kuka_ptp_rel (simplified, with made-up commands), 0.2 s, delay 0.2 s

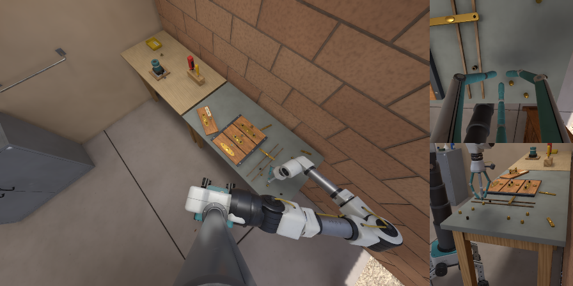R joints 37 93 -66 129 -108 66 16, 258 -359 69, 0 0 -100, -91 -42 0, 26, tips 0 -20 199, 17 10 200, -17 10 200. Torso joints 464. Base. Camera 30 0 1124, 35 8 -93, 21 -98 -1

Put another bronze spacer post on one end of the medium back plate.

PTP_REL {A1 -0.86, A2 3.88, A3 -4.71, A4 -1.72, A5 1.12, A6 -6.37, A7 -4.89}
GRIP(26.3)
